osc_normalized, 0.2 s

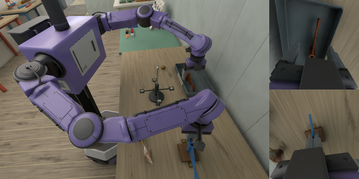R 638 -220 873, 0 0 -100, 99 17 0, 4. L 652 167 862, 0 0 -100, -95 -30 0, 80. Base. Camera 529 -489 1402, -24 65 -72, 96 26 -8

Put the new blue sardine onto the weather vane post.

[-0.015, 0.018, 0.290, 0.000, 0.000, 0.000, 1.00, -0.061, 0.046, 0.096, 0.000, 0.000, 0.184, -0.77, 0.000, 0.000, 0.000]
